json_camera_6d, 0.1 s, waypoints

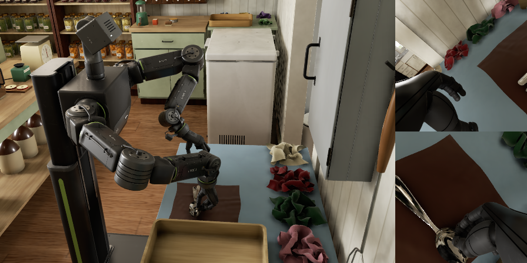R 5 266 1362, -59 70 40, 81 48 35, 0, tips 15 37 102, 19 47 105, 6 45 104, -9 36 47, -19 35 43. L 1 103 1565, 11 88 46, -98 4 17, 45, tips 13 -10 104, 20 -68 105, 5 -68 105, -8 -34 56, -18 -33 50. Base. Camera 1675, -3 -88 -47
{"right": {"position": [0.005, 0.266, 1.362], "rotation": [-0.052, -0.523, 0.851, 0.805, 0.482, 0.345], "gripper": 0.000, "thumb": [0.015, 0.037, 0.102], "index": [0.019, 0.047, 0.105], "middle": [0.006, 0.045, 0.104], "ring": [-0.009, 0.036, 0.047], "little": [-0.019, 0.035, 0.043]}, "left": {"position": [0.001, 0.103, 1.565], "rotation": [-0.131, 0.469, -0.874, -0.985, 0.040, 0.169], "gripper": 0.045, "thumb": [0.013, -0.010, 0.104], "index": [0.020, -0.068, 0.105], "middle": [0.005, -0.068, 0.105], "ring": [-0.008, -0.034, 0.056], "little": [-0.018, -0.033, 0.050]}, "base": [0.000, 0.000, 0.000]}

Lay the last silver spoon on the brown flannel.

{"right": {"position": [0.006, 0.273, 1.365], "rotation": [-0.101, -0.554, 0.826, 0.797, 0.452, 0.401], "gripper": 0.000, "thumb": [0.016, 0.051, 0.096], "index": [0.018, 0.040, 0.102], "middle": [0.005, 0.039, 0.100], "ring": [-0.009, 0.036, 0.047], "little": [-0.018, 0.034, 0.044]}, "left": {"position": [0.001, 0.103, 1.565], "rotation": [-0.131, 0.468, -0.874, -0.985, 0.040, 0.169], "gripper": 0.045, "thumb": [0.013, -0.010, 0.104], "index": [0.020, -0.068, 0.105], "middle": [0.005, -0.066, 0.105], "ring": [-0.008, -0.034, 0.056], "little": [-0.017, -0.033, 0.050]}, "base": [0.000, 0.000, 0.000]}
